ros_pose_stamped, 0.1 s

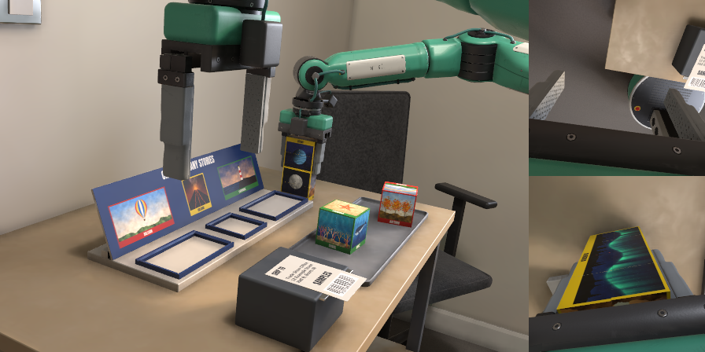R 739 -243 76, 0 0 -100, -100 1 0, 69. L 512 480 282, 0 0 -100, 0 -100 0, 110. Base. Camera 260 883 401, 43 -86 -28, -88 -47 9
right_pose: {position: {x: 0.7386, y: -0.2432, z: 0.0765}, orientation: {x: -0.702, y: 0.712, z: -0.002, w: 0.000}}
right_gripper: {position: 0.0693}
left_pose: {position: {x: 0.5115, y: 0.4798, z: 0.2820}, orientation: {x: 1.000, y: 0.000, z: -0.001, w: 0.001}}
left_gripper: {position: 0.1100}
base: {forward: 0.0000, left: 0.0000, turn_left: 0.000}

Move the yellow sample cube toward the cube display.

right_pose: {position: {x: 0.7387, y: -0.2434, z: 0.0757}, orientation: {x: -0.702, y: 0.712, z: -0.003, w: 0.000}}
right_gripper: {position: 0.0883}
left_pose: {position: {x: 0.5117, y: 0.4797, z: 0.2820}, orientation: {x: 1.000, y: 0.000, z: -0.001, w: 0.000}}
base: {forward: 0.0000, left: 0.0002, turn_left: 0.000}
